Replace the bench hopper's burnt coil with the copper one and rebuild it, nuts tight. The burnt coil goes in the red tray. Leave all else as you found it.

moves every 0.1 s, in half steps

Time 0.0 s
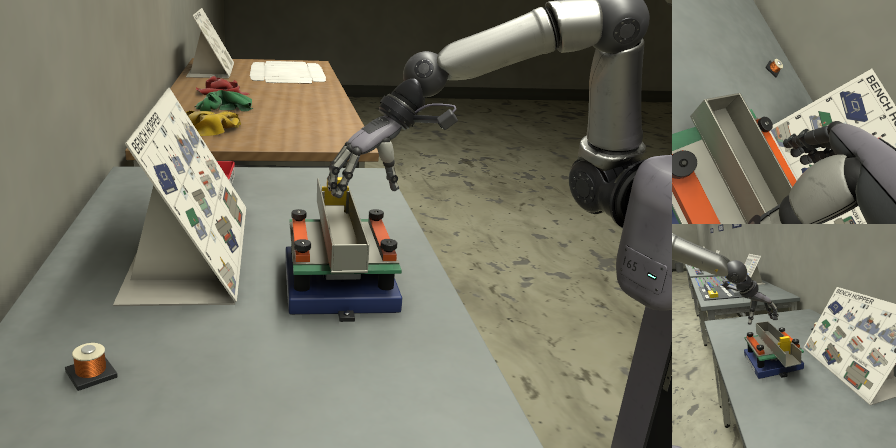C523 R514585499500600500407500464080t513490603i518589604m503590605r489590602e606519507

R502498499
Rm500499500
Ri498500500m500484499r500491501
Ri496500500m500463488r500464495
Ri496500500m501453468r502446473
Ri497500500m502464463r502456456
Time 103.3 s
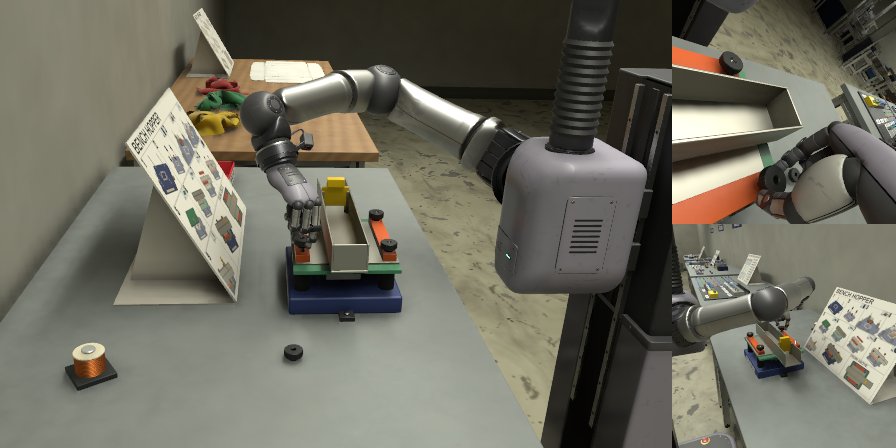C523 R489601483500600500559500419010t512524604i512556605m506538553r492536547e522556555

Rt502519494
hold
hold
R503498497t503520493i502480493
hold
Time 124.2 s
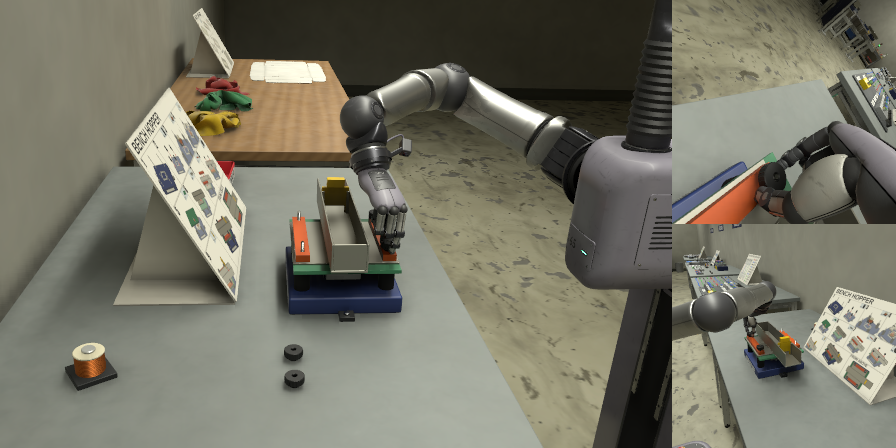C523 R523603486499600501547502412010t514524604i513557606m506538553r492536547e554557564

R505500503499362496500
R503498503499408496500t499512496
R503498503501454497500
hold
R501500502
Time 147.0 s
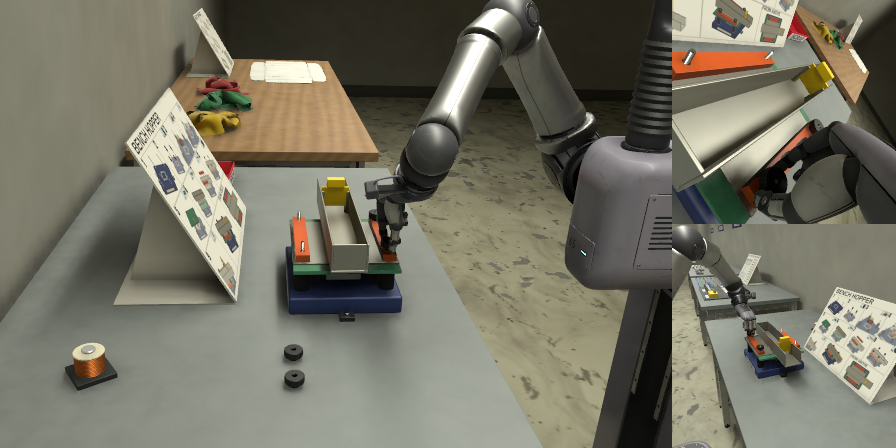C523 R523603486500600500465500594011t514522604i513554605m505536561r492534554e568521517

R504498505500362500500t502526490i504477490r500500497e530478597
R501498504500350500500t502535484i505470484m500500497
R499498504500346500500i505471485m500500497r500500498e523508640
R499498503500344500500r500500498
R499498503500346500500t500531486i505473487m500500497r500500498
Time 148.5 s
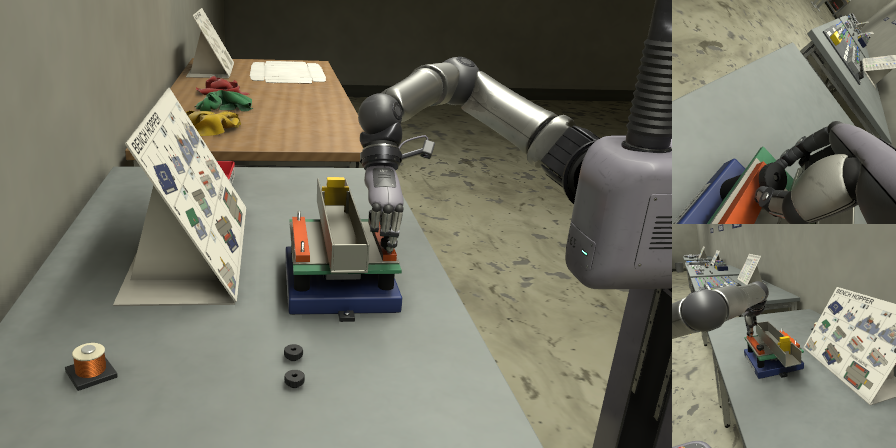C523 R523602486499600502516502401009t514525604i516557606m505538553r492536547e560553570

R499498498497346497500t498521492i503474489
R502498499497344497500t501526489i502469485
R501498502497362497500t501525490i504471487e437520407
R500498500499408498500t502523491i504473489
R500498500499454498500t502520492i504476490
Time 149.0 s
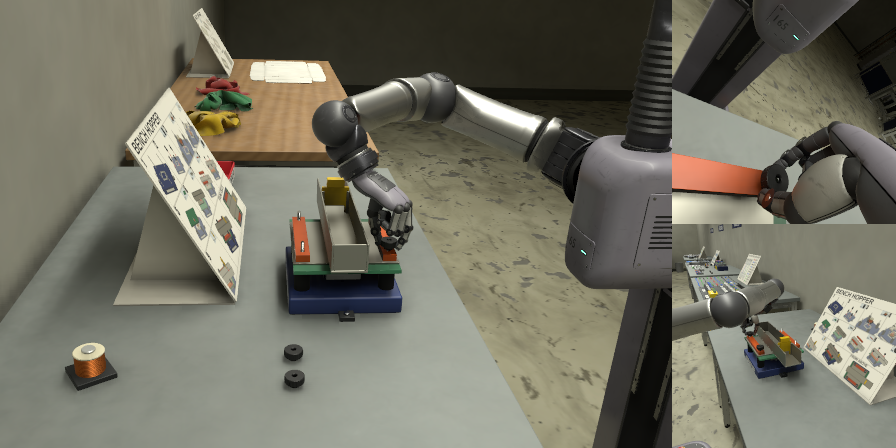C523 R523602486500600500587500450009t511525604i514556605m505538553r492536547e546559553

R501498502500484500500t502518494i502478492
Rt502516495i503480493
Rt502514496i503482494
Rt502512497i503485496
R499498498500510500500t500505499i501494499
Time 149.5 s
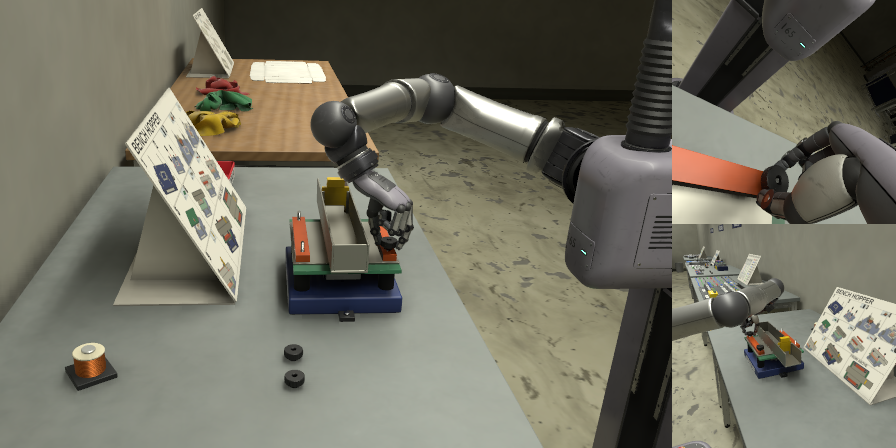C523 R523602486500600500590500457010t512524604i513556605m505538553r492536547e546559551

R499498498500522500500t500500499i500501500
R502494499502560499500t500499500i500502500
R504490499502602499500t500497500i500502500
R506484500500634500500t500496500i500503500e569478593
R508478499498648501500t501495500i500504499m500499504r500499503e582474595
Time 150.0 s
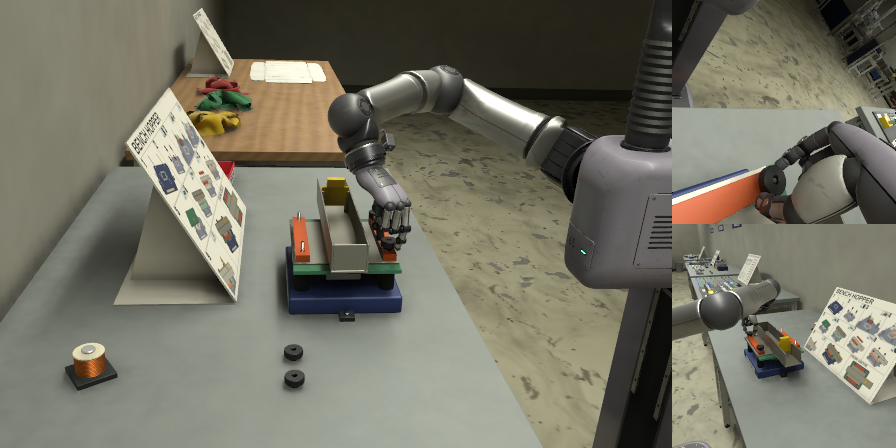C523 R523601487500600501550501413016t511520604i513561606m505538553r492536547e552556561

R508482499498650501500m500499506r500498505e583468580
R508486497498646501500i500501500m500499507r500498505e580454558
R505492496498638501500m500500505r500499505e571440531
R503496495496630501500m500500504e565418499
R503498495496624501500i500499500
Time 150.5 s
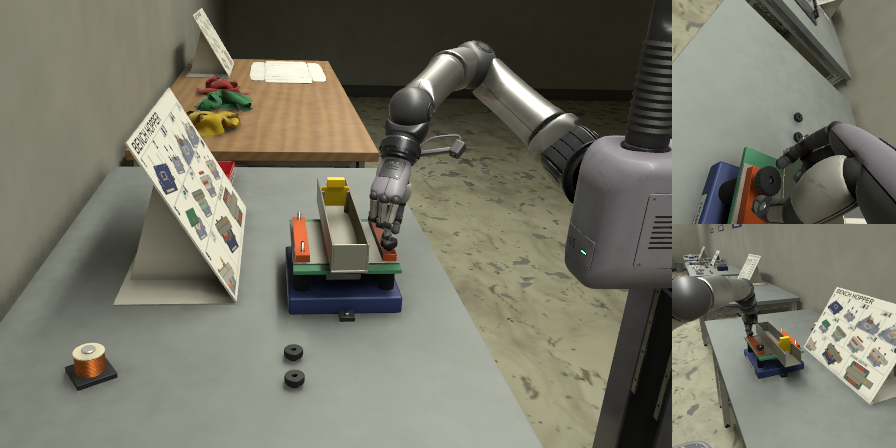C523 R524599487500600501453501412019t512517604i513562605m505536561r492534554e568546572

R503498495496620501500r500500501
R501496497498620501500r500500501
R500498500498626501500e524408408
R498498501498636501500e499432397
R497498499499646503500
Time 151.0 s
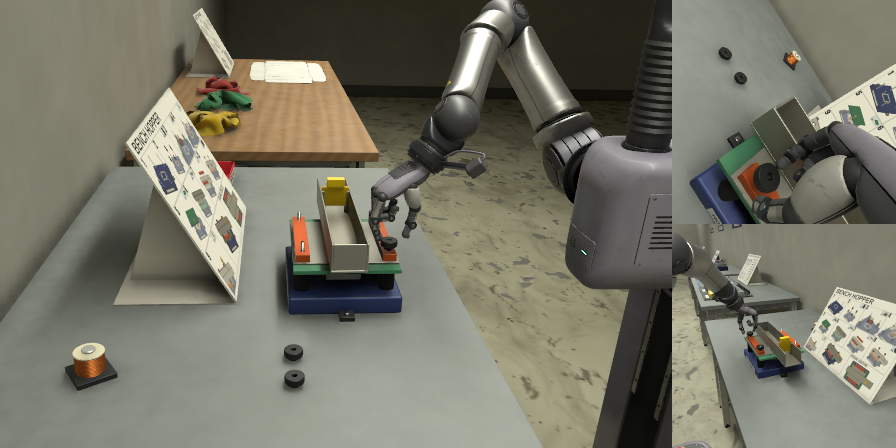C523 R524599487501600500401501483019t512517604i513562605m505536562r492534555e575525556

R497498497499654503500e486450355
R499500496501656502500
R499508496501656502500e474488353
R497514497500656500500e465508364
R497518497502654499500e461522376
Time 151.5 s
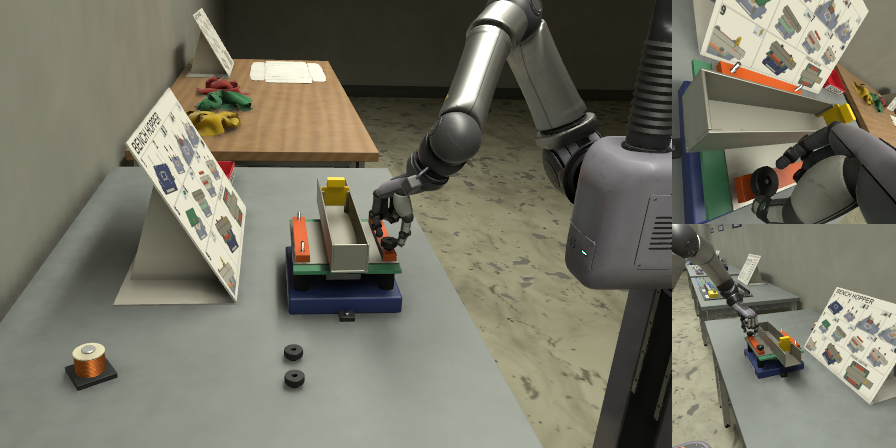C523 R523601487500600499443501582019t512517604i513562605m505536562r492534555e571519527

R496516495502632499500
R498510494503584501500
hold
hold
hold
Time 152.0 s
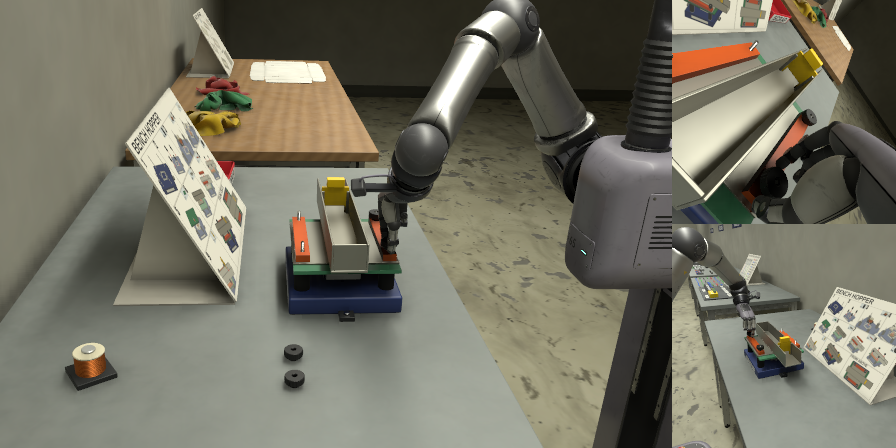C523 R523602486500600500488500599019t512517604i513562605m505536562r492534555e567522514

hold
R502498499t501502500i500497500
R504498501t501504500i500495500
Ri500495500
Rt500503500i500495500
Rt500499500i500499500
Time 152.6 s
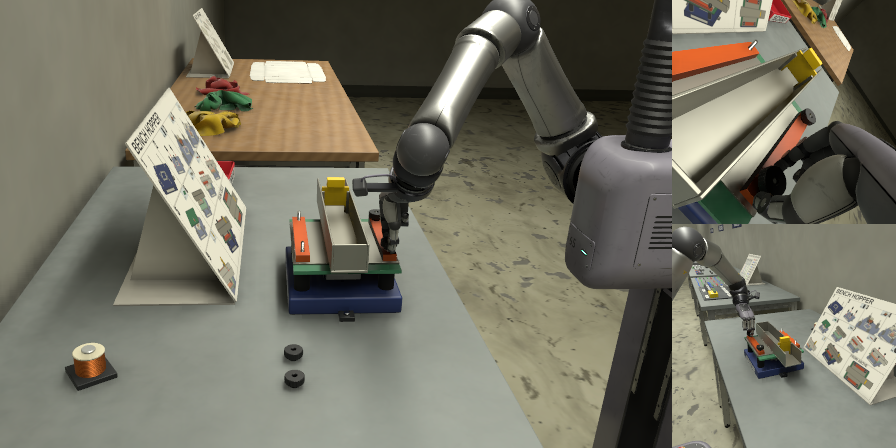C523 R523602486500600500487500599014t513520604i513557605m505536562r492534555e567522514

Rt501513497i502487496m500500499r500500499
Rt503531488i505470486m500500498r500500498
Rt506544474i509459472m500500497r500500497
R502498499500492500500t506543474m500500497
R504498499500480500500m500500497r500500498
R504498499500460500500t505538480i508463478m500500497r500500498
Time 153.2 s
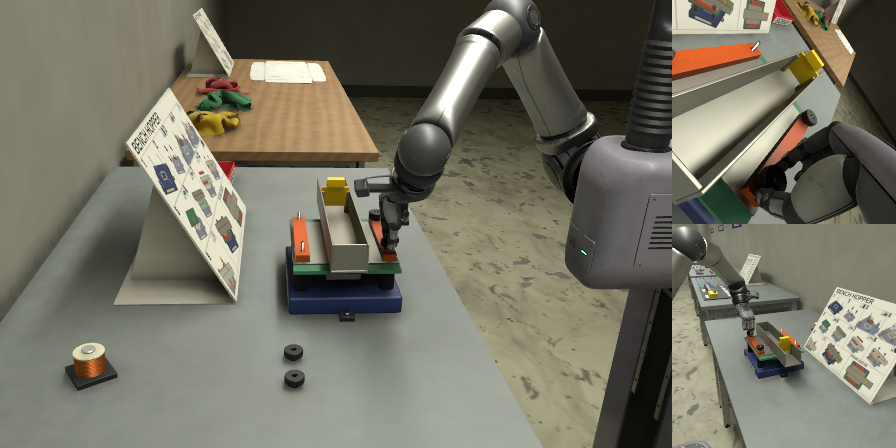C523 R523602486500600500483500599009t514524604i513554605m506536558r492534552e568521514

R503498501500440500500t503533484i507466482r500500498e517486532
R503498501500424500500t501528488i506471486m500500497r500500498
R503498501500416500500t499523492i504476491r500500498
R503498501500414500500t498518494i503482493m500500498r500500498e519486563
R503498501500414500500t498514496i502485495m500501498r500501498
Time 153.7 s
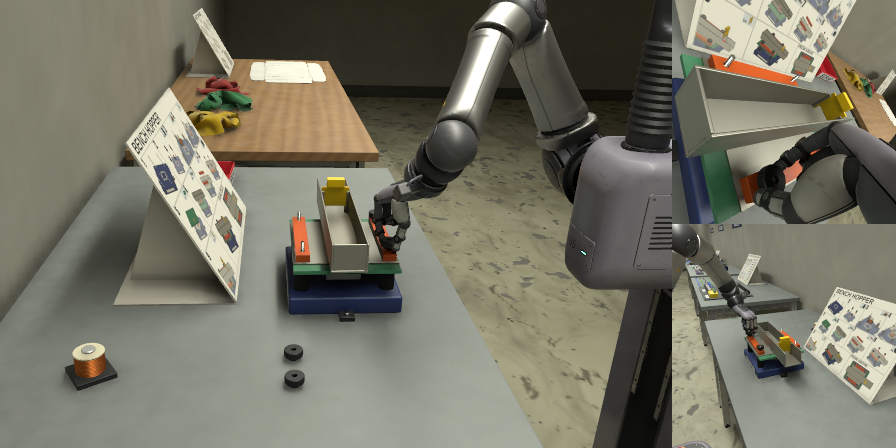C523 R523602486500600500437500578010t514523604i515555605m506536555r492534549e572518523

R502500499500414500500t499512497i500487496
R503500501500414500500t499512497i502488497r500501499
R503500501500412500500t500515495i503485495m500501499r500501499e507510586
R503500501500412500500t500517495i503482494
R501500502500412500500r500501499
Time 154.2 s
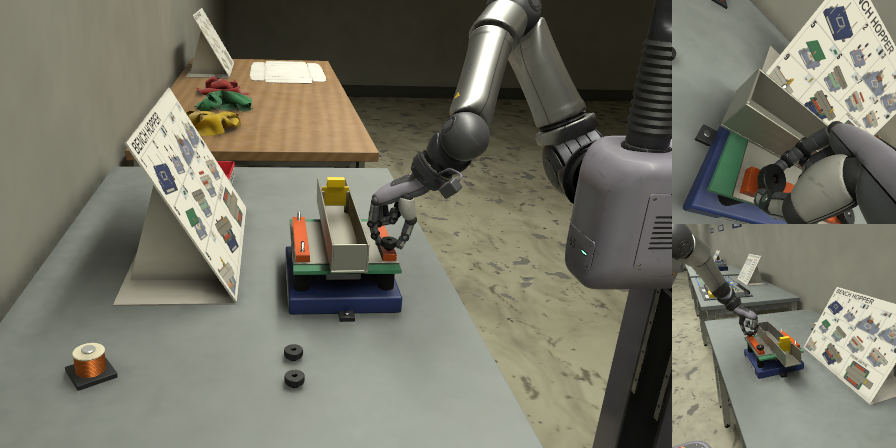C523 R523602486500600500403500526011t514523604i514555605m506538553r492535547e574519539

R500500500500414500500t500521493i503478491
R500500500500414500500e499542593
R500500500500414500500t500520493
R500500500499414498500i503479492
R500500500499414498500
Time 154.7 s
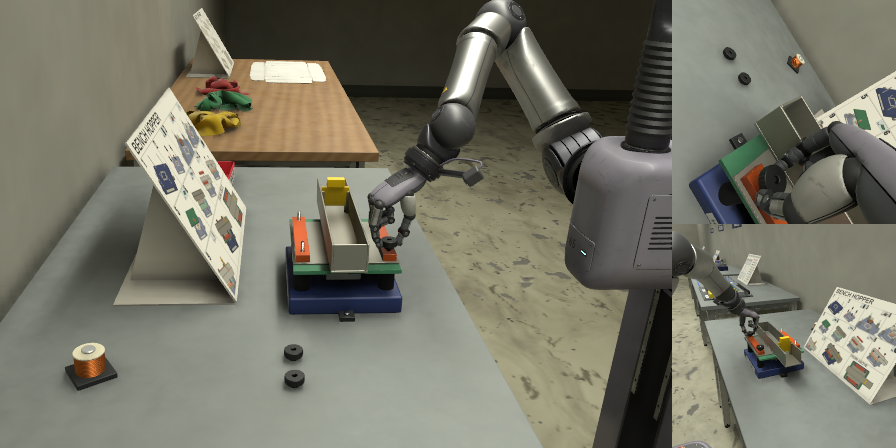C523 R523602486500600500407500464011t513523604i513555605m506538552r492536547e574527557

R500500500500414500500
R498500501498414501500t501518494i504480493e477578569
R498500501498414501500
R498500501500414500500t501517494i503481493
R500500500500412500500t503519494i501479492
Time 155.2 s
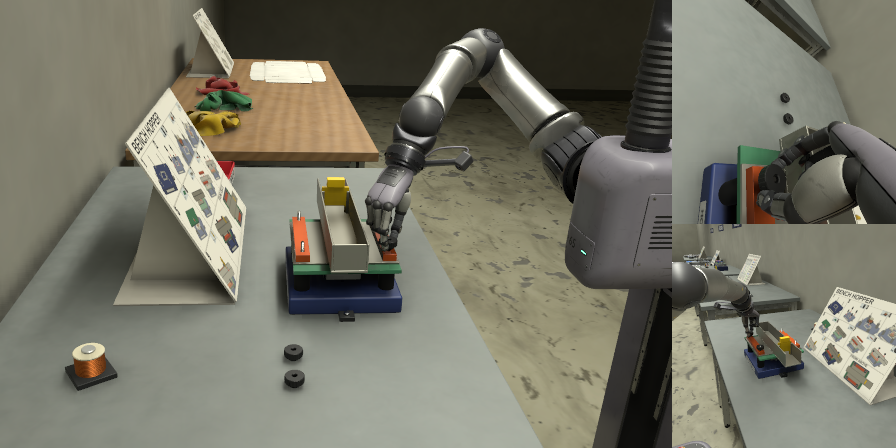C523 R523602486500600500445500416010t511524604i516555605m506538552r492536547e569541570

R499500498500412500500t504522492i501475489
R499500498499412498500t504523492
R499500498499412498500
R499500498499412498500t504522492i503476490
R499500498499412498500t503521492i503478491e452536470
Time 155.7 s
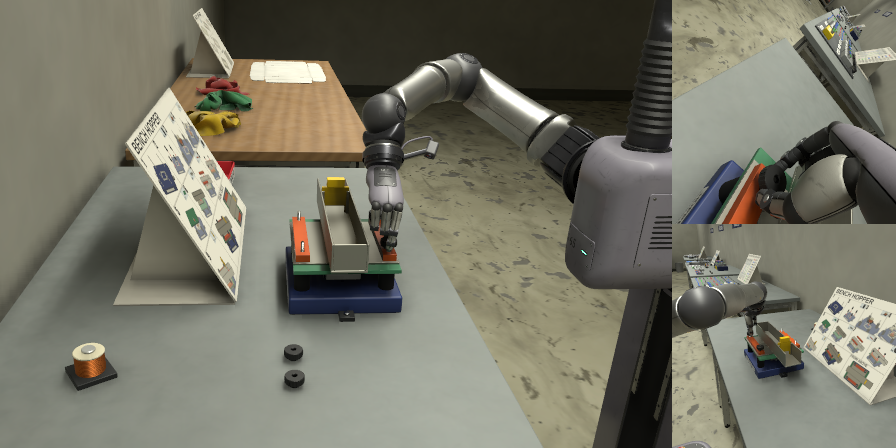C523 R523602486500600500506501400010t513523604i513555605m506538552r492536547e561552569

R501500497499414498500t502519494i503480493
R502500499500414500500t501517494i503481493
R504498499500428500500t501516495i503482494
R504494499500454500500t501515495i503483494
R502490499
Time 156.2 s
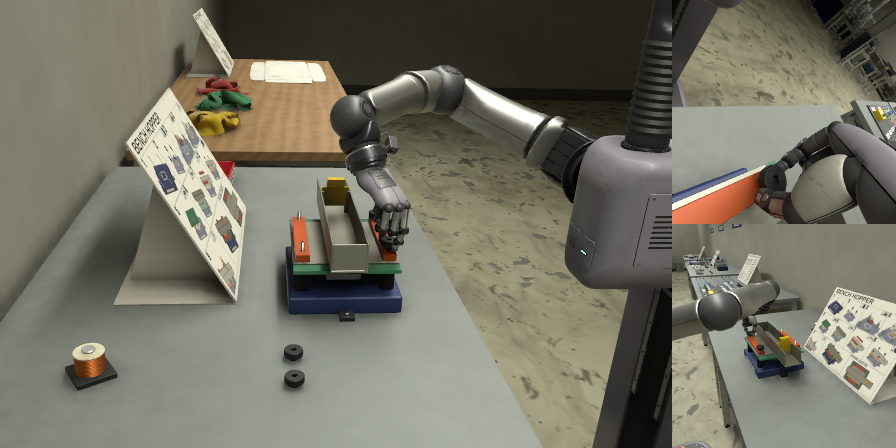C523 R523602486500600500557500418011t514523604i512555605m506538552r492536547e552557562

R502492499t500515496i503484495
Ri503483494
Rt501516495i503482494
Rt502517495
Ri503481493
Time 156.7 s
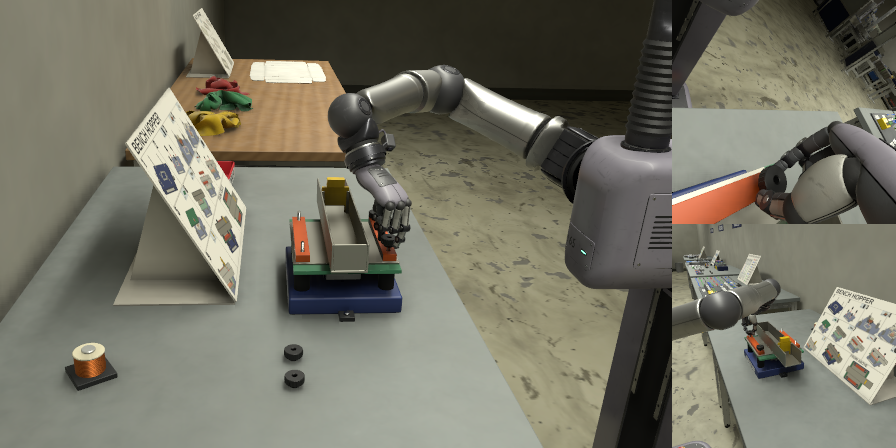C523 R523601486500600500559500419011t512523604i513555605m506538552r492536547e552556561

Rt502518494
hold
hold
R504498499t503520493i502479492
hold
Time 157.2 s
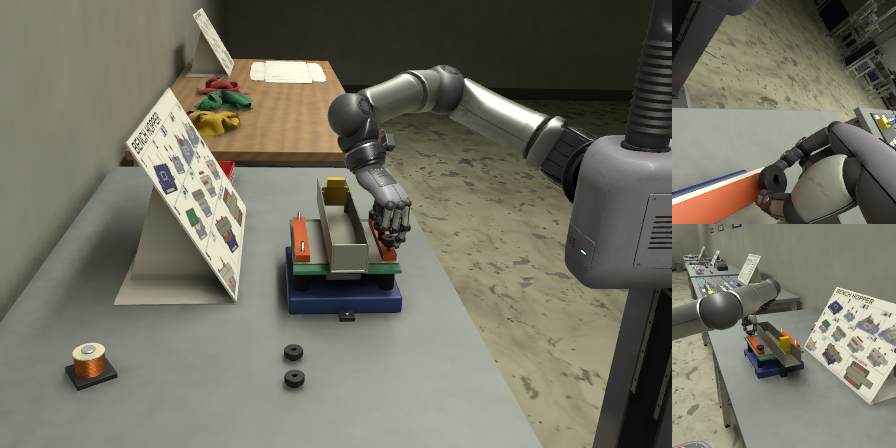C523 R523601486500600500559500419011t512523604i513555605m506538552r492536547e552556561

hold
Rt503519494i504480493
hold
Rt502518494i503481493
R502496499
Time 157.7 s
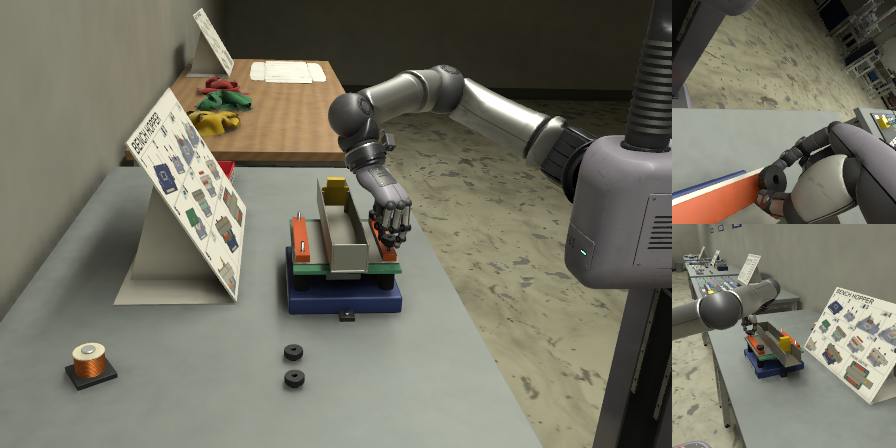C523 R523601486500600500559500419011t512523604i514555605m506538552r492536547e552556561

R502486499500504500500
R501474497500508500500
R501470497500522500500t503517495i503482494
R501474497500532500500i503483494
R502480499500542500500
